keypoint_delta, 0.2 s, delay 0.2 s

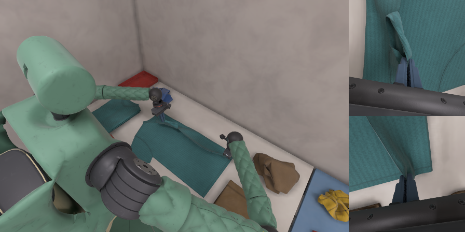R 348 1065 641, 7 99 8, 66 -10 75, 2. L -82 991 892, 20 97 -16, -66 1 -75, 3. Base. Camera 1124, 0 73 68, 100 0 0

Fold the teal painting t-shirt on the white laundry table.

R517480518498499497492501491 L519443555529488480523488473 B500500500
